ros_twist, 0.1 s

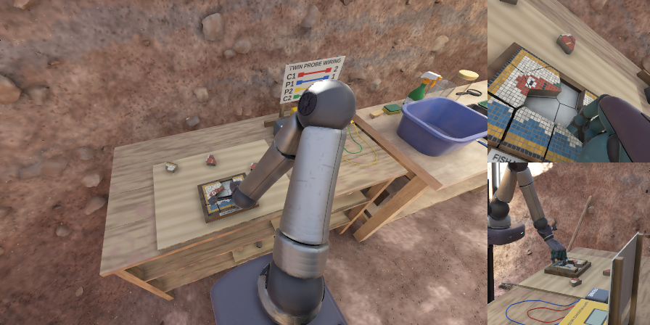R 434 9 51, 0 0 -100, 99 -16 0, 28, tips 14 17 124, 15 74 125, 7 45 62, -10 43 56, -22 41 51. Base. Camera 16 127 783, 62 -23 -75, -34 -94 0

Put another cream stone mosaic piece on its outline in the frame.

twist: {linear: {x: 0.000, y: 0.000, z: 0.000}, angular: {x: 0.00, y: 0.00, z: 0.00}}
gripper: {position: 0.014}
thumb: {thumb_x: -0.010, thumb_y: -0.110, thumb_z: 0.010}
index: {index_x: -0.020, index_y: 0.090, index_z: 0.010}
middle: {middle_x: 0.000, middle_y: 0.000, middle_z: 0.000}
ring: {ring_x: 0.000, ring_y: 0.000, ring_z: 0.000}
little: {little_x: 0.000, little_y: 0.000, little_z: 0.000}
cmd_vel: {linear: {x: 0.000, y: 0.000}, angular: {z: 0.00}}
